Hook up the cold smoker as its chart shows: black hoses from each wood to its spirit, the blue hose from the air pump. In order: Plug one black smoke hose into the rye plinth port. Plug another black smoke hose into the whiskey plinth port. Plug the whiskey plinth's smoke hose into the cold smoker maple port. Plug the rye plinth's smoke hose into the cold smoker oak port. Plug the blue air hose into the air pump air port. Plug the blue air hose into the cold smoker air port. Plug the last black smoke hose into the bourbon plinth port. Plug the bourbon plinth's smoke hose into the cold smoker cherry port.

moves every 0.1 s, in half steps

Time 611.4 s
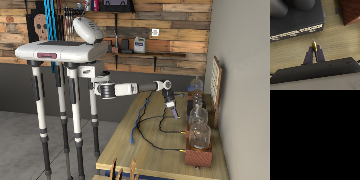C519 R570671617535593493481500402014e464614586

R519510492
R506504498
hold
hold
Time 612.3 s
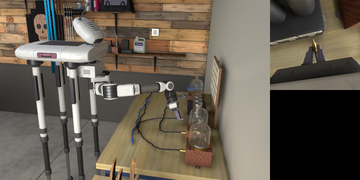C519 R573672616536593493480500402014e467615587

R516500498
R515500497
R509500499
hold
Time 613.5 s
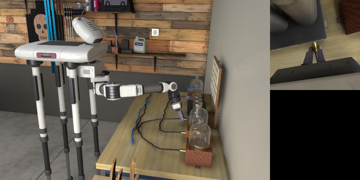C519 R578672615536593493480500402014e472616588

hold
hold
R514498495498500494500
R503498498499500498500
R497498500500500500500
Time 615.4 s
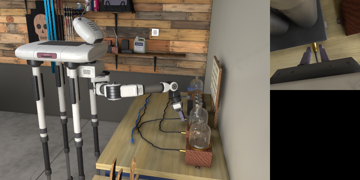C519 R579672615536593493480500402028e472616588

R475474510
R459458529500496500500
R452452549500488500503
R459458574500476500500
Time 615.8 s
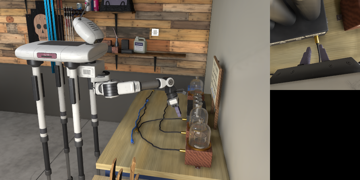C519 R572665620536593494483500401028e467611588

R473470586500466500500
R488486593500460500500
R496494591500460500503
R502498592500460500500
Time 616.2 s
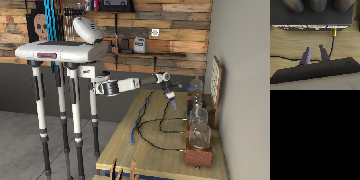C519 R568661638537593503508500400031e469610589

R504500591500458500500
R504500591500458500500
R504500591500458500500
R504500591500460500500
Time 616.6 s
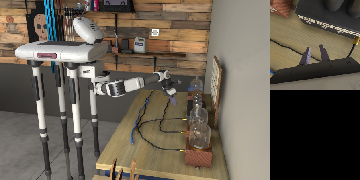C519 R569661656534593513536500407031e477612591

R502500589500460500500
R502500589500460500500
R502500589500458500500
R501500590500458500500
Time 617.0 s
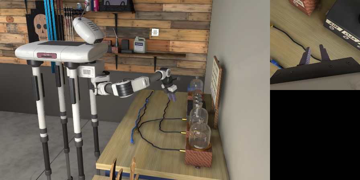C519 R569661674529593522561500421031e488614596

R501500590500458500500e560522536
R502500589500460500500e560522539
R502500589500460500500e557516542
R501500588500460500500
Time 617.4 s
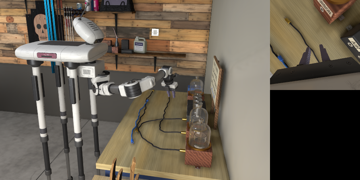C519 R570661692521593529581500441031e500618604

R500500589500460500500
R501502588500460500500
R500502589500458500500
R501504588502458499500
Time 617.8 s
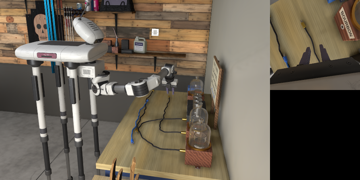C519 R570661709512593534594500466031e511620615

R502508589502460499500
R502520589500468500500
R502532585500476500500
R503536562
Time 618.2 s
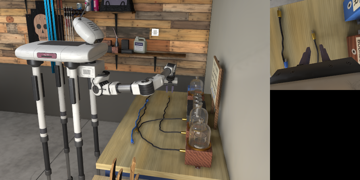C519 R570665727504593536599500489031e520623629

R503532535500496500500
R502520513
R501508504
hold
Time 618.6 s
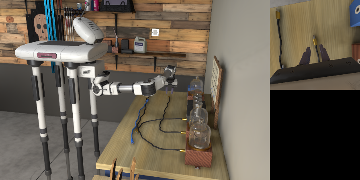C519 R570669732503593536600500491031e523625632

hold
R501510504
R503524510
R503540518
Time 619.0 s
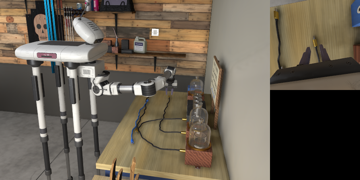C519 R570672733503593536600500491031e523626633

R504546519
R503544515
R501534509
R501518504
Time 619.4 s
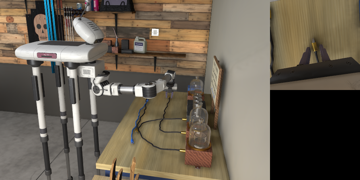C519 R571680736503593536600500491031e524630635

hold
R500502500500500500469
hold
hold
hold
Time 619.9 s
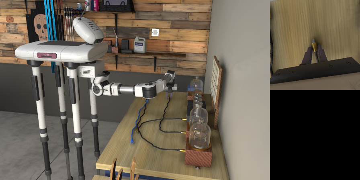C519 R571680736503593536600500491015e524630635

hold
hold
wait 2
R500486500
R499466496
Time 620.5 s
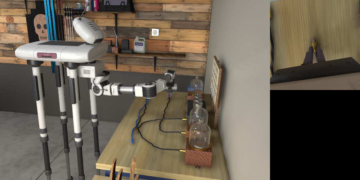C519 R571678736503593536600500491014e524630635

R500442483502508499500
R499430468502516499500
R501438453500526500500
R499456444498534501500
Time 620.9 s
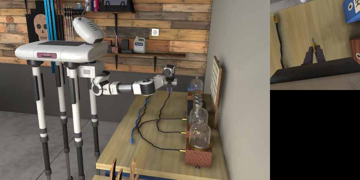C519 R571666729508593536598500478014e521623631

R499476437498540501500
R498486435500540500500
R499494434500540500500
R499500434501538502500
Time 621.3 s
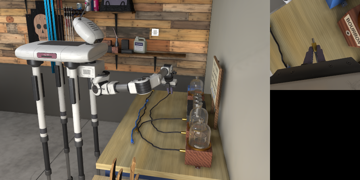C519 R571664716518593532588500452014e514618620

R498502432501538502500
R498502432500540500500
R498502432498540501500
R498504432498540501500
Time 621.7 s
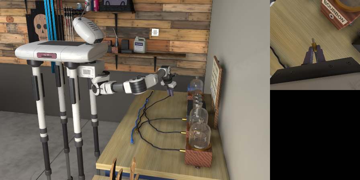C519 R570664703526593526571500430014e507614612

R498504432500538500500
R498504432500538500500
R498502432500540500500
R497502431498540501500
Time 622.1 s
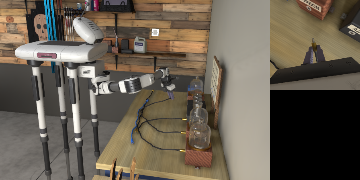C519 R570665689532593518549500413014e499611605

R497502431500540500500
R497504431500538500500
R497504431500540500500
R498504432500540503500
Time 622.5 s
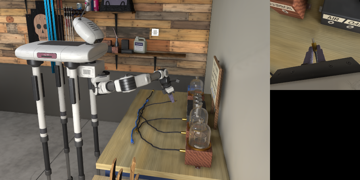C519 R570666675536593508524500403014e491608601

R498504432501540502500
R502504430500538500500
R504506430500538500500
R510510431498538501500e483500490
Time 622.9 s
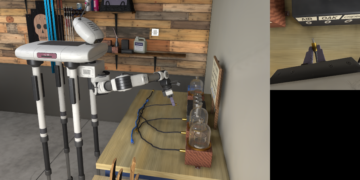C519 R570667661536593499497500400014e485606598

R522518435500536500500
R535522438500528500500
R537522456500516500500
R533518477
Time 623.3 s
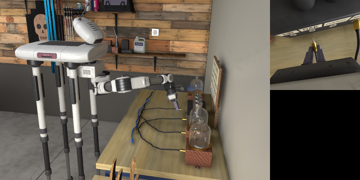C519 R576671651535593493481500402014e485608597

R520510493
hold
hold
hold
R506500498500502500500
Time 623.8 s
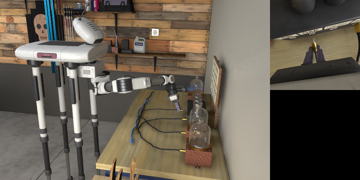C519 R578672650536593493481500402014e486609597

R511500495
R515500494
R514500495
R515500497
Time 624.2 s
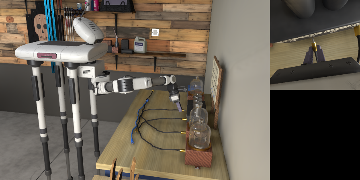C519 R581672649536593492480500402014e488609598

R517500496
R519500496
R521500495500500497500
R524498493498500494500
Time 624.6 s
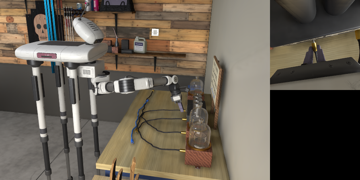C519 R583672649535593493480500402014e490610599

R529496489497500490500
R531496488497500490500
R537496486
R535496487497502490500
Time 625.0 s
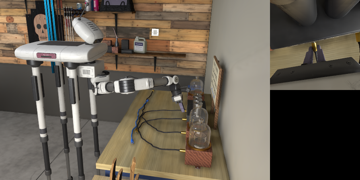C519 R585672649536593493481500402014e491611599

hold
R526496489
hold
hold
R513496493498500494500
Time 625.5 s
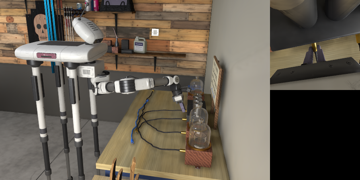C519 R586672648536593493480500402014e491611600

R503498498499500498500
R497498500500500500500
R494498502501500502500
hold
hold
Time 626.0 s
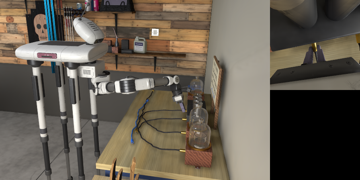C519 R586672648536593493480500402014e491611599

R497498500500500500514
R499498498
hold
hold
R500498500
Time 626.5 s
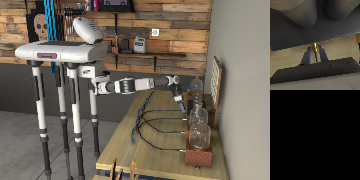C519 R586672648536593493480500402028e491611599

hold
hold
hold
hold
R488490504
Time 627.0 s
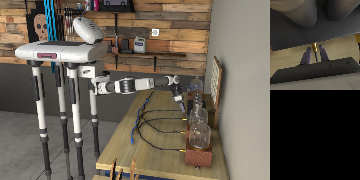C519 R586672648536593493480500402028e491611599

R473478507
R453464517500494500500
R440460526500488500494
R438464537500476500500
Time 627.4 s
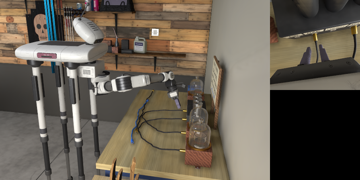C519 R576665652536593495486500401028e485607598

R443472541500468500500
R448482544500462500500
R449488546500462500500
R452492549500460500500
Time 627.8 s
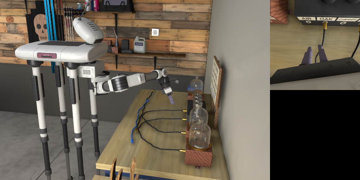C519 R566661661537593504511500401022e480606595

R452496549500460500500
R453498551500460500500
R454500553499462498500
R456500551500462500500
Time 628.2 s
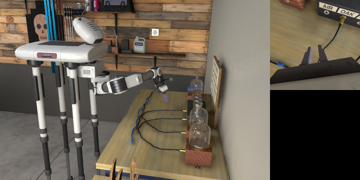C519 R556661671535593513537499407022e478608593

R454500553500462500500
R454500553500462500500
R454500553502462499500
R454500553502460499500
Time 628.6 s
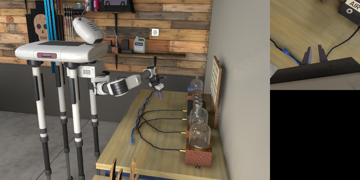C519 R547661682530593523560500420022e479611593

R454500553500460500500
R454500553500460500500
R453500551500462500500
R453502551500462500500
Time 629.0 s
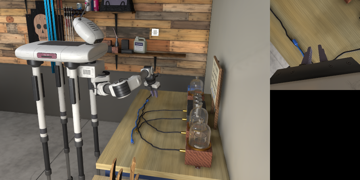C519 R538661692523593530580499440022e482614593

R454502553500462500500
R454506553500462500500
R454512553500462500500
R456522556501466502500
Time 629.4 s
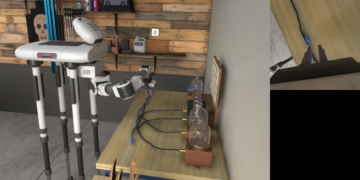C519 R528663703515593535593499463022e488616596

R462530557501474502500
R477534544502486499500
R490530527500494500500
R498518511
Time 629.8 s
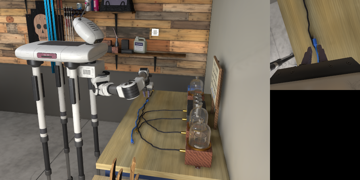C519 R524669710511593536596500472022e495618600

hold
hold
hold
R502508503
R504518509502502499500
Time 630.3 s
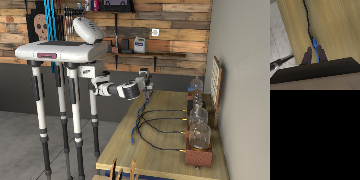C519 R525670711511593536596500471022e496618601

R505528514
R505534514500502500500
R505530511
R505522507
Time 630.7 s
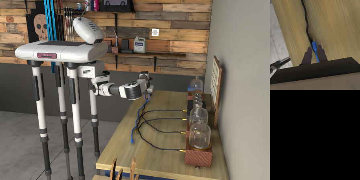C519 R526676713512592536595500470022e499620603

R508512501
R515504497
R521500495
R520502493
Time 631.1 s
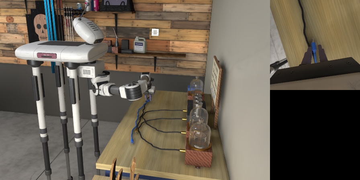C519 R529677713512592536595500470022e499621603

R514508495
R508514497
R503514500
R500512500
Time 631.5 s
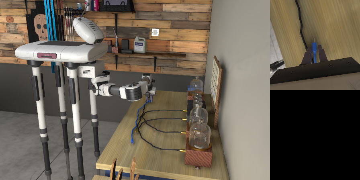C519 R530679712512592536595500470022e500622603

hold
hold
R500500500
R500500500500500500478
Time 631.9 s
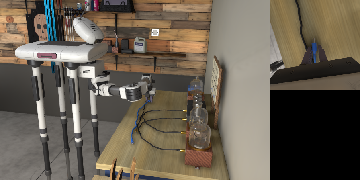C519 R530680712512592536595500470022e500623603

hold
hold
hold
hold
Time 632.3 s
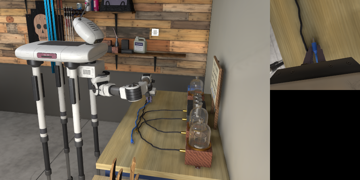C519 R530680712512592536595500470014e500623603

hold
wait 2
R501484502
R504464502
R515440511500508500500
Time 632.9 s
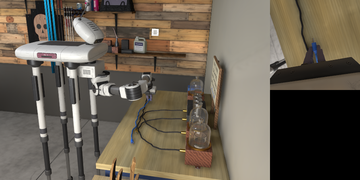C519 R530675712512592536595500470014e499621603

R528430522500518500500
R543440533500530500500
R552460539501536502500
R557480542501540502500
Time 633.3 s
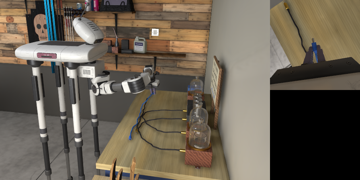C519 R539665719518592533587500451014e504612610

R560490543500542500500e539470558
R560498543500542500500
R560502543502542499500
R560504543502542499500e544506562
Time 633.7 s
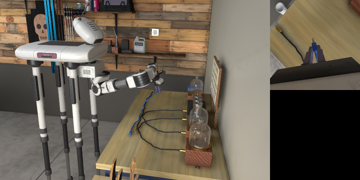C519 R551664728528592527569500428014e512607622

R560502543500540500500e545516563
R559504541500540500500e541508571
R559504541500542500500
R556502541500542500500
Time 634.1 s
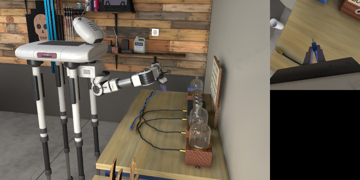C519 R563665736534592518546500411014e520608636

R557504542500542500500
R559504541500540500500
R559504541500540500500
R558504540500540500500
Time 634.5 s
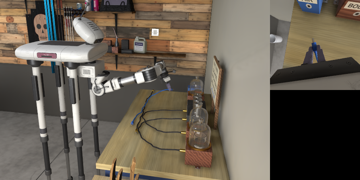C519 R575666744537593507519500402014e525607651

R558506537500542500500
R560508533500542500500
R564512531500540500500
R569518524499536498500
